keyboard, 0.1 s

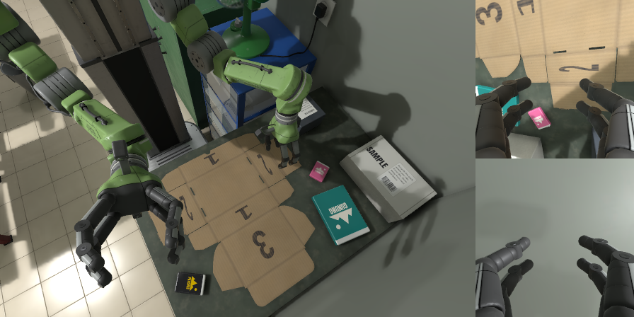R -117 320 11, 37 -40 -84, -92 -24 -30, 66, tips 18 -41 147, 18 41 147, -18 41 147, -18 -41 147. L 150 678 327, 4 96 -27, -39 27 88, 66, tips 18 41 147, 18 -41 147, -18 -41 147, -18 41 147. Base. Camera 799, 2 91 42, 100 -2 0

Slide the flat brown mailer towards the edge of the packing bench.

R> d22 f9 w11 k5 q2 j8 L> d1 f2 s4 k1 e5 l2
